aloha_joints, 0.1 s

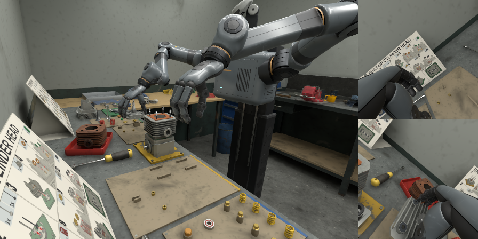R joints 84 88 -100 130 48 -54 84, 559 -239 123, -1 0 -100, 99 -10 -1, 90, tips 17 -8 123, 28 99 124, 6 99 125, -17 99 121. L joints 119 79 -118 110 85 -44 52, 642 232 247, 0 0 -100, -99 11 0, 44, tips 17 -16 123, 26 -77 125, 6 -76 124, -15 -77 121. Torso joints 669. Base. Camera 977 584 379, -62 -73 -29, -77 64 4
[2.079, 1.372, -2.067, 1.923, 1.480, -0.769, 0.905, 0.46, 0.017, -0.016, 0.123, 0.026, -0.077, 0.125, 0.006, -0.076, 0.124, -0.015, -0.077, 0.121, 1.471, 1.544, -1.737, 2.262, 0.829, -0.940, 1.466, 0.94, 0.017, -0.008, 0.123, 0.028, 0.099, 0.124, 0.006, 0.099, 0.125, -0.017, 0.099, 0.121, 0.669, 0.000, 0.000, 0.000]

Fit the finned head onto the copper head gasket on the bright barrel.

[2.077, 1.373, -2.069, 1.925, 1.476, -0.766, 0.908, 0.46, 0.017, -0.016, 0.123, 0.026, -0.077, 0.125, 0.006, -0.076, 0.124, -0.015, -0.077, 0.121, 1.593, 1.564, -1.711, 2.297, 0.980, -1.015, 1.408, 0.79, 0.019, 0.027, 0.126, 0.026, 0.077, 0.126, 0.006, 0.089, 0.125, -0.017, 0.093, 0.122, 0.670, 0.000, 0.000, 0.000]
